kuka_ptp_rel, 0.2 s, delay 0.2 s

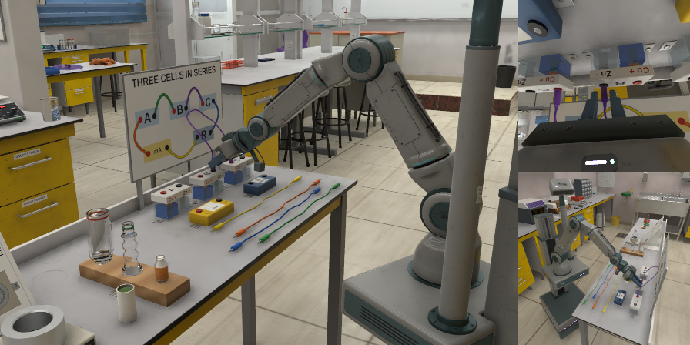R joints -24 28 -3 101 -4 -3 5, 697 254 98, 75 29 -59, -37 93 -2, 21. Torso joints 314. Base. Camera -609 926 530, 81 -51 -30, -54 -84 -2

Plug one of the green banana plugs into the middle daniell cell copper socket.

PTP_REL {A1 -13.57, A2 -2.56, A3 -15.48, A4 3.60, A5 -0.88, A6 1.25, A7 -3.38}
